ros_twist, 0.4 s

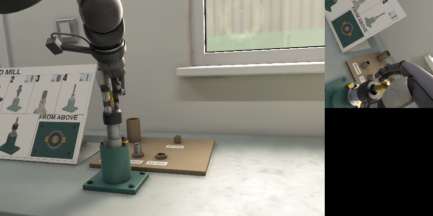R 420 -115 964, -1 0 -100, 98 20 -1, 49, tips 13 9 105, 20 70 106, 6 71 105, -8 34 52. Base. Camera -113 -315 1051, 97 16 -17, 16 -99 -4

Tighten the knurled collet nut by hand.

twist: {linear: {x: -0.001, y: 0.002, z: 0.062}, angular: {x: 0.00, y: 0.01, z: 0.71}}
gripper: {position: 0.049}
thumb: {thumb_x: 0.000, thumb_y: 0.000, thumb_z: 0.000}
index: {index_x: 0.000, index_y: 0.000, index_z: 0.000}
middle: {middle_x: 0.000, middle_y: 0.000, middle_z: 0.000}
ring: {ring_x: 0.000, ring_y: 0.000, ring_z: 0.003}
cmd_vel: {linear: {x: 0.000, y: 0.000}, angular: {z: 0.000}}
